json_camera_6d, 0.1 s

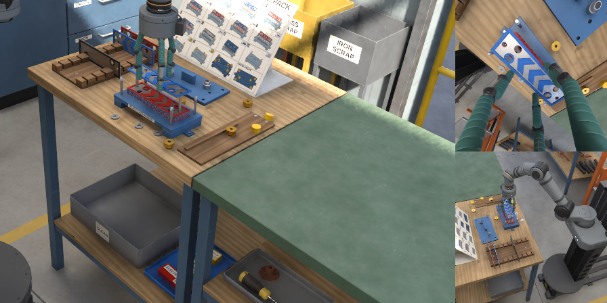R -195 -199 1724, -10 82 56, 67 -36 65, 78. Base. Camera 1812, 10 -82 -57
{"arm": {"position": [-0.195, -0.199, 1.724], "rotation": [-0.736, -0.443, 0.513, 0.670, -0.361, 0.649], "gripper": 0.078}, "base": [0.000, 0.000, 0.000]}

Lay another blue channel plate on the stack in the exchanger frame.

{"arm": {"position": [-0.195, -0.195, 1.726], "rotation": [-0.736, -0.443, 0.512, 0.669, -0.361, 0.649], "gripper": 0.068}, "base": [0.000, 0.000, 0.000]}
